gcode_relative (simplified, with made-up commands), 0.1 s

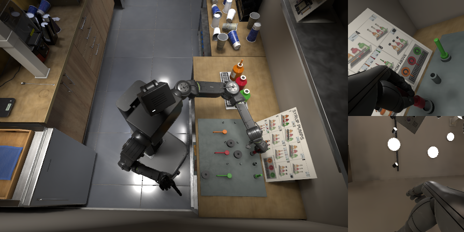R 353 -245 372, 80 -18 57, -57 3 82, 81, tips 13 -10 103, 18 89 104, 3 90 105, -11 90 102, -24 88 86. L 641 269 96, 1 0 -100, -100 -10 -1, 1, tips 12 -33 104, 20 -42 105, 5 -50 106, -8 -34 48, -18 -35 43. Base. Camera 381 -273 1275, -25 33 -91, 81 58 -1

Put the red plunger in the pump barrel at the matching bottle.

T2 G91 G1 X0.0 Y0.0 Z0.0 A0.0 B0.0 C0.0 S0.0
T2 M100 (ring) -0.9 -0.9 -0.9
